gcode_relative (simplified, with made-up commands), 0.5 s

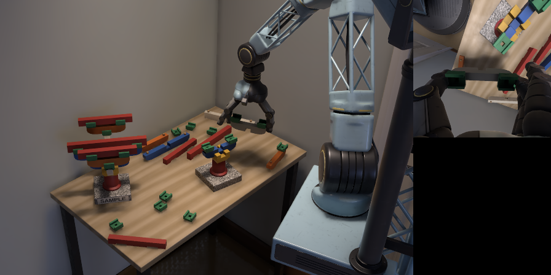R 477 -346 195, 0 -1 -100, 100 9 0, 127, tips 0 -77 176, 30 100 175, 0 73 179, -30 96 176. Camera -102 1186 1226, 36 -74 -56, -89 -45 1

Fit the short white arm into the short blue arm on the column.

G91 G1 X40.3 Y82.4 Z29.2 A-0.2 B-0.2 C-29.0 S111.8
M100 (index) 0.0 -4.5 1.4
